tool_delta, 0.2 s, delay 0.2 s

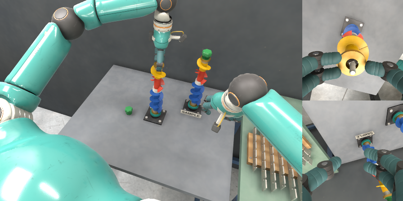R 223 483 416, 9 87 49, -88 -17 45, 33, tips 0 -25 145, 12 25 147, -12 24 146. L 43 462 628, -2 100 -1, -6 -1 -100, 30, tips 0 25 130, 12 -22 131, -12 -23 131. Base. Camera 763, 2 72 69, 100 -3 0

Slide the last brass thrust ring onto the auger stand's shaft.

R500500500500500500501t500500500i500500500m500500500 L500500503500500500507t500504500i500496500m500496500 B500500500
